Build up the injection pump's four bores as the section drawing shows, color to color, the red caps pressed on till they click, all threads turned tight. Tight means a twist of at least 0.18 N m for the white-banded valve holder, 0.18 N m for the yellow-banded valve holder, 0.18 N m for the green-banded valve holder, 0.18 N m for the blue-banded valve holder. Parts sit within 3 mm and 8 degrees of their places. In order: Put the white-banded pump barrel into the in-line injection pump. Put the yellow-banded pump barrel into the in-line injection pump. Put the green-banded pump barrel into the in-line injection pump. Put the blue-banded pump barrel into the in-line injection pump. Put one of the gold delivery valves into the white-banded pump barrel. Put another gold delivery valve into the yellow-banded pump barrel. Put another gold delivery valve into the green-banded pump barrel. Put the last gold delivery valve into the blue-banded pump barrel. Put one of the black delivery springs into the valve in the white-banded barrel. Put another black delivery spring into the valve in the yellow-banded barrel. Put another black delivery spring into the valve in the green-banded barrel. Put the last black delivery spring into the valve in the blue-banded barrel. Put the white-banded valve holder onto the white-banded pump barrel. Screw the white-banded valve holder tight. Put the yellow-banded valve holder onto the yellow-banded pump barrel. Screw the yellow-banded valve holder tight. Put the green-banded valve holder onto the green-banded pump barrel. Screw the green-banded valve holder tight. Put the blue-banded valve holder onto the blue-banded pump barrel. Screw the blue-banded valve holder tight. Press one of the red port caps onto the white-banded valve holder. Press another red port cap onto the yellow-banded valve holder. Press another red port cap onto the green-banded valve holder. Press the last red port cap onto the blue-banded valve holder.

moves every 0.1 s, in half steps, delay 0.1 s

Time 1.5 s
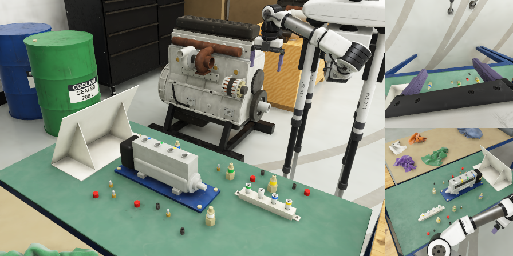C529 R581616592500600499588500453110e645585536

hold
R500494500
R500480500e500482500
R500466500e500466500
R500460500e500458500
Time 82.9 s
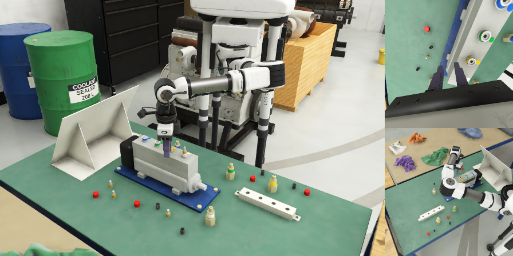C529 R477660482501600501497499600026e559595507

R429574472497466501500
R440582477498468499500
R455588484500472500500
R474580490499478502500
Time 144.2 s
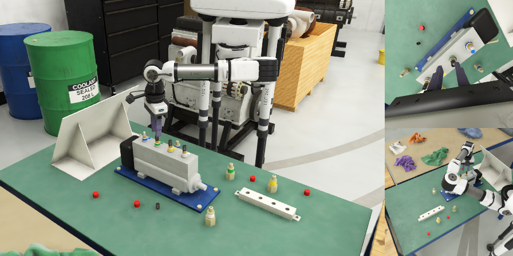C529 R470646500500600500456500590029e559590508

R503550411
R503552413
R505556417
R506564421
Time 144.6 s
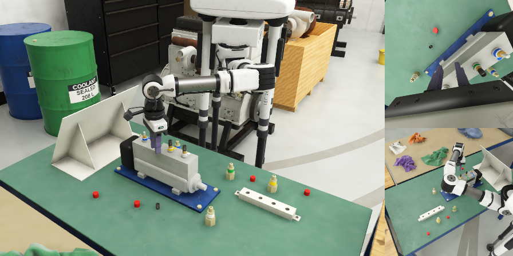C529 R471657482500600501456499590029e556597506

R503574431
R502582444
R501590459
R502590472
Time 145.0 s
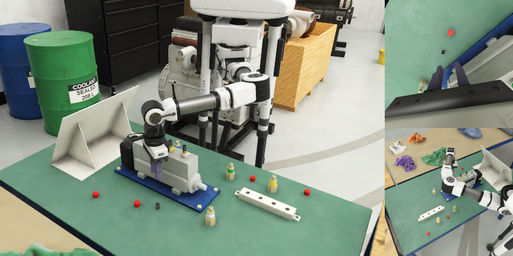C529 R472673468500600501456499590029e553607504

R500578485
R501560494
R500540500
R500526500
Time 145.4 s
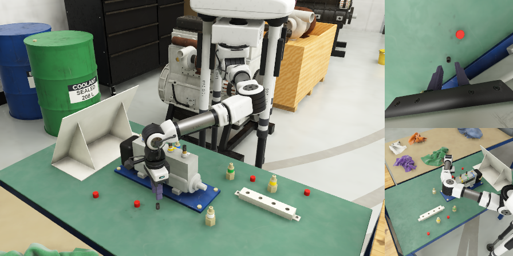C529 R472688465500600500456500590029e551615504

R500514500
R500506500
hold
hold
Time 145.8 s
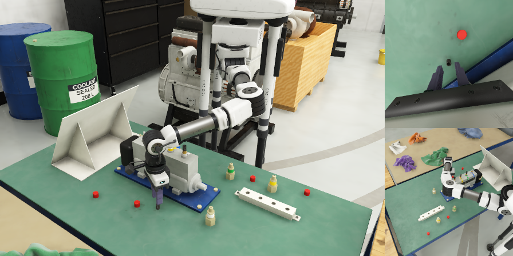C529 R472691465500600500456500590029e551616504

hold
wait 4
R498516499
R498532499
R500534500
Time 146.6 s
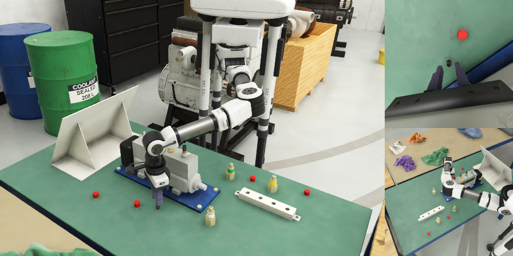C529 R472694464500600500456500590029e550617504

R500526500
R500516500
R500508500
hold
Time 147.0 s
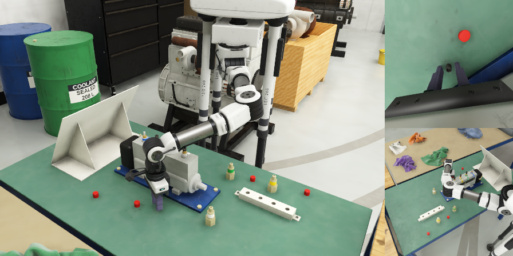C529 R472698465500600500456500590029e550619504

hold
R501500498500500500471
hold
R500500500
hold
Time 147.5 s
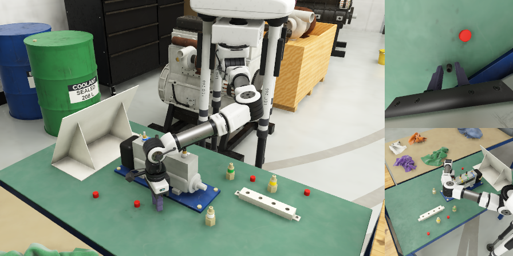C529 R472699464500600500456500590027e550619504

hold
hold
hold
hold
R500482500
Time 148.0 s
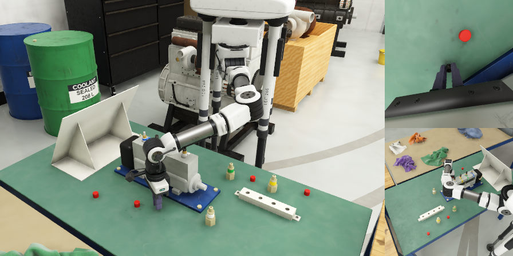C529 R472699464500600500456500590013e550619504

R499460502
R498430510
R494412522
R488408541
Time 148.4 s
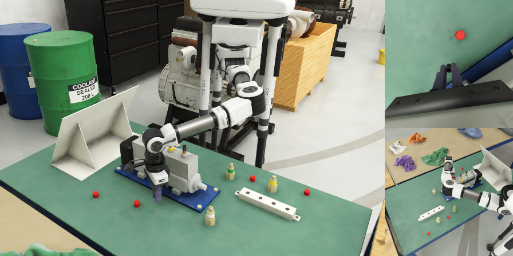C529 R471685467500600500456500590013e552612504

R484414559
R481424570
R477432578e498466504
R478436582
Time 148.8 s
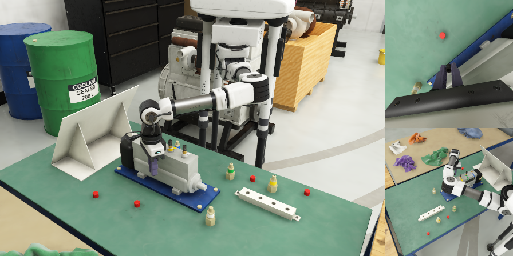C529 R467668481500600499456500590013e553602505

R477436584
R477436584
R475436583
R476438581
